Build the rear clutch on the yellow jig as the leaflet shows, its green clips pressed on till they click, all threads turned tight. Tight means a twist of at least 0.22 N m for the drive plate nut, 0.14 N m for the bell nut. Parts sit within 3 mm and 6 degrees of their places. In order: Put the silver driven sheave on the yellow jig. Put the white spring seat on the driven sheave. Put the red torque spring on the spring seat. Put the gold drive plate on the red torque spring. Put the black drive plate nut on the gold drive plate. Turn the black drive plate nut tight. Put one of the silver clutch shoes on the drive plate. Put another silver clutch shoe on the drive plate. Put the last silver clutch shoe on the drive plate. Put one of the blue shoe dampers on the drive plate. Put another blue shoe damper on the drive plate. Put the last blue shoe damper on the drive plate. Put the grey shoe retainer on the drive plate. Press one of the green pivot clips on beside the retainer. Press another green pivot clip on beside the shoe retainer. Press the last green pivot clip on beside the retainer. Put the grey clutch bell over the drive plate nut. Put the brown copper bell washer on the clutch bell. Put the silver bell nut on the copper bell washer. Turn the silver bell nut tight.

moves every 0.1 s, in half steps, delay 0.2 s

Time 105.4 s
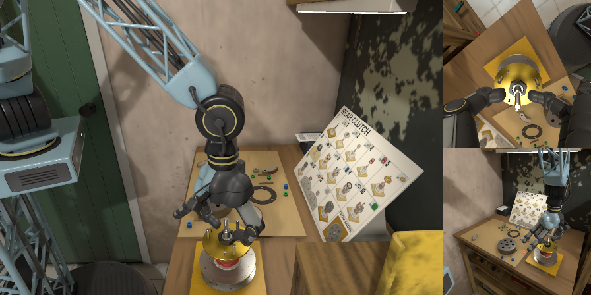C527 R500612362500600500421500561039t500468657i530622659m500530660r470624657e420459370

hold
R500500500500502500500t500504500m500496500
R500500500500508500500t500503500m500501500
R500500500500530500500t500499500m500498499
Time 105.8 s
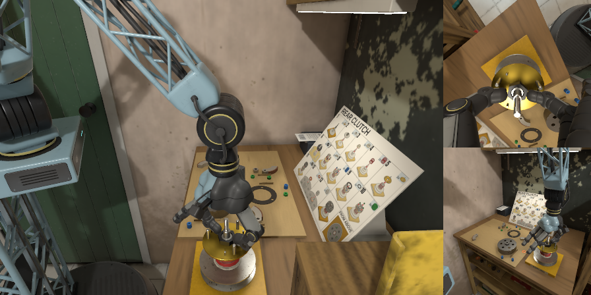C527 R500614362500600500420500561032t500471657i530624657m500527660r470624657e421459370

R500500500500556500500t500501499i500495504m500493498r500496503
R500500500500582500500t500500499i500493506m500495498r500494505
R502500500500600500500t500502499i500493506m500495499
R502500498500608500500i500494505r500496504
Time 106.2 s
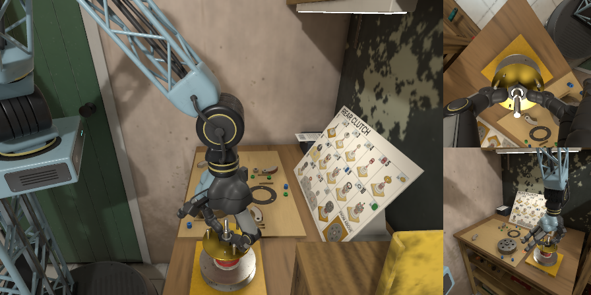C527 R500614362500600500439500580030t500472657i530622659m500525659r470622659e423458375

R500500498502608500500i500494504r500495504
R500502498502608500500r500494505
R500502498502608502500i500497502
R500502500500608502500r500497502
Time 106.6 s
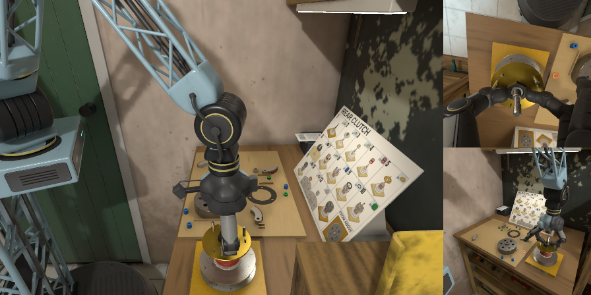C527 R500614362500600500519500598030t500472657i530613666m500525659r470615665e427457383

R500502500500608500500i500498502m500495498r500498501
R500502500500608500500i500497502r500497501
R500502500502606500500t500503499i500496502m500494498r500497502
R500502500502606500500t500504499i500496502m500493498r500496502
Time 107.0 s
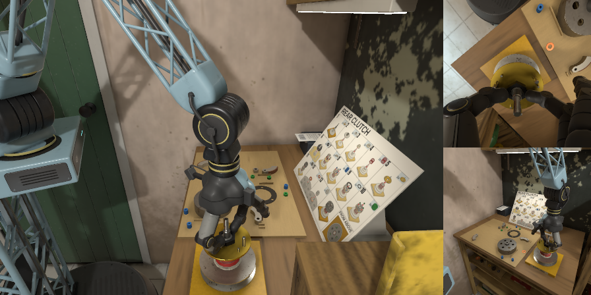C527 R500614362500600500576500565030t500472657i530612667m500525659r470612667e431456392

R500502500500608500500i500497502r500496503
R500502500500608502500t500505498i500497502m500492497r500496503
R500502502500608502500t500506498i500496503m500491497r500496503
R500502502502608500500i500495503r500495503
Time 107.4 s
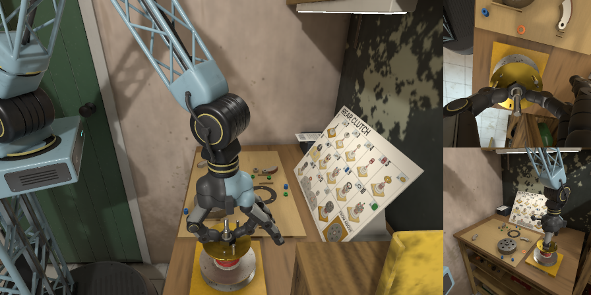C527 R500614362500600500600500495029t500472657i530607670m500524659r470607670e434457401

R500502502500608500500t500507498i500494503m500490496r500496502
R500502502500606500500t500508497i500495503m500489496r500496502
R500504502500606502500i500495503r500495502e526514553
R500504502502608500500i500495502r500495503
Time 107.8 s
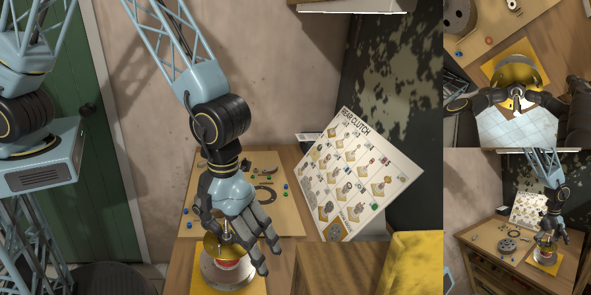C527 R500614362500600500569500427029t500472658i530601673m500524659r470602673e438458410

R502504502502608500500r500495502
R502504502500608500500
R502504502500608502500
R502504502500606502500
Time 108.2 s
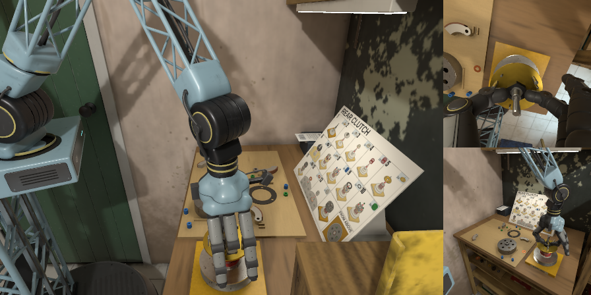C527 R499614362501600500500500400029t500472658i530596676m500524659r470596676e443461420

R502504500502604502500i500499501r500499500
R502504500502602500500
R502506500500602500500
R502506500500598502500
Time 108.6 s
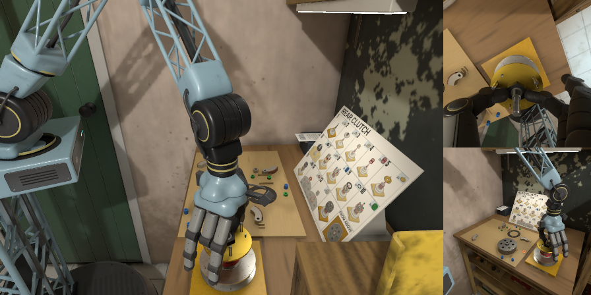C527 R499614362500600500432500427028t500472658i530595676m500524659r470595676e447465429

R504506499500586502500
R504506499502560500500t500504499m500494498e521526530
R502504500500522500500t500499500m500499500
R502504498500494500500m500499500
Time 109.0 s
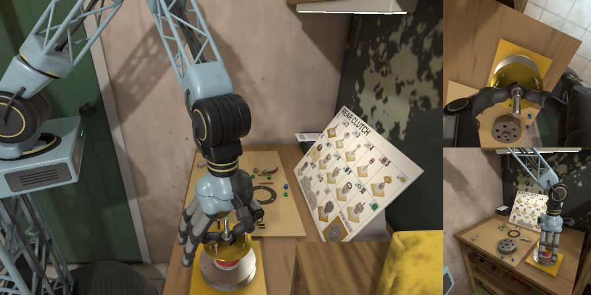C527 R500613362500600500401500486028t500473658i530595676m500525659r470594676e452470438

R502506498500482500500t500498500m500500501
R500500500500484500500t500498500m500501500
R500488500t500497500
R500478500t500495500i500504498m500504500r500504498
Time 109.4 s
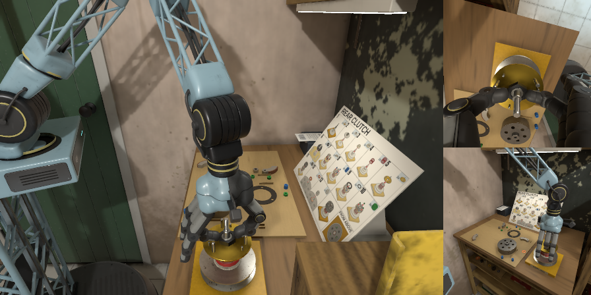C527 R500614362500600500402500482031t500472658i530595676m500526659r470594676e451470438

R498472500t500496500i500511494r500511495
R498476500500486500500i500517491r500519490
R500486500500462500500i500516490r500517490
R500496500500436500500i500516489r500515490
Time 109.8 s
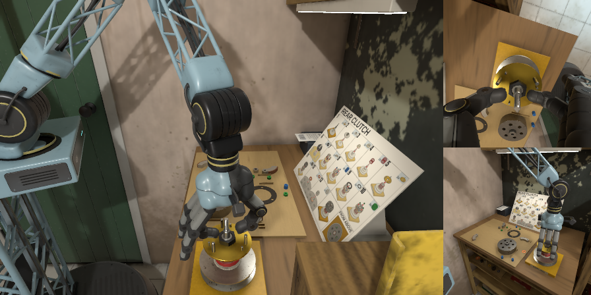C527 R500609362500600500402500479038t500468657i530601673m500529660r470602673e449467438

R500500500500414500500i500513490r500512491
R500500502500402500500r500509493
R500498500498398500500i500505496
R500500500498398500500
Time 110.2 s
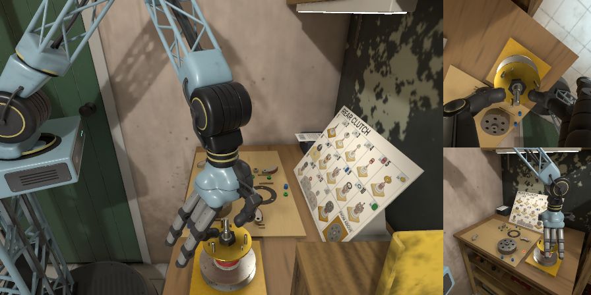C527 R500608362500600500423500436040t500467657i530621660m500530660r470621660e445463430

R500500500500396500500i500501499r500501499
R500498500500394500500t500501500r500501499
R500498498500394500500
R498500500500394500500i500503497
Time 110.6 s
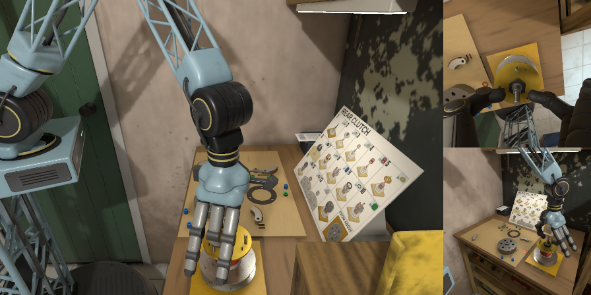C527 R500608362500600500486500401040t500467657i530624658m500530660r470624658e440459421

R500500500500394498500
R500500500500394498500
R500498500498394500500
R500498500498394500500
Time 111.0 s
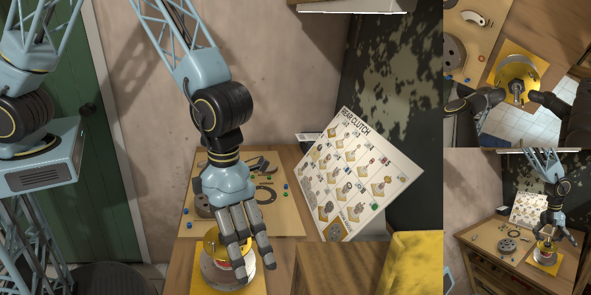C527 R500608362500600500558500418039t500468657i530622659m500530660r470625657e436456412

R500500500500394500500
R498500500500394500500
R500498500500394500500
R500498502500394500500
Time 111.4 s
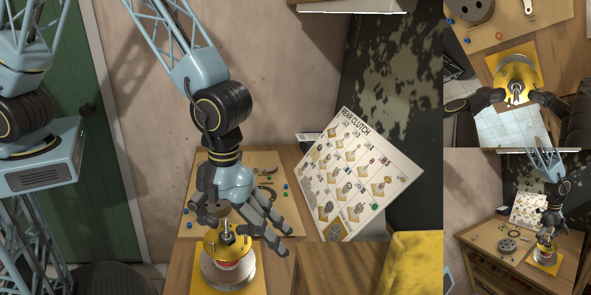C527 R500608362500600500598500480039t500468657i530622659m500530660r470625657e432454403

R500500500500394500500
R498500498500394500500
R500500500500394500500
R500500500500394498500
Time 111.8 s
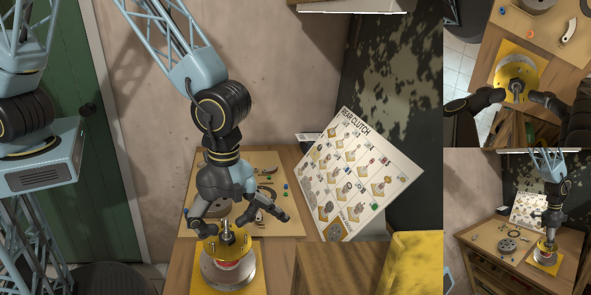C527 R500608362500600500585500553039t500468657i530622659m500530660r470625657e428454395

R500500500500394498500
R498500500498394500500
R500500500498394500500
R500500502500394500500
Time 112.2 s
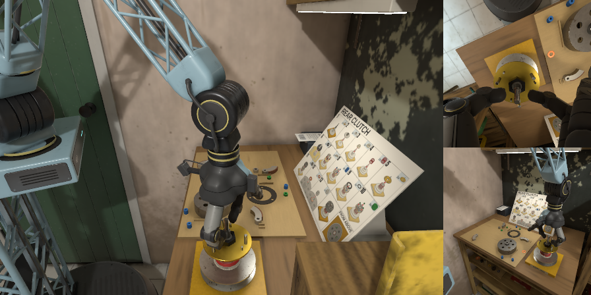C527 R500608362500600500526500597039t500468657i530622659m500530660r470625657e424454387

R500500500500396500500
R500500500500408500500
R500500500500428500500
R500500500500458500500
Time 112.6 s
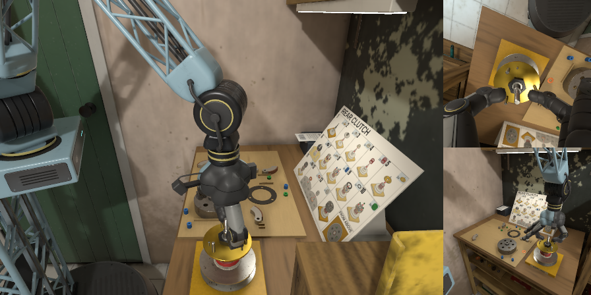C527 R500608362500600500454500589039t500468657i530622659m500530660r470625657e421455379

hold
hold
hold
hold
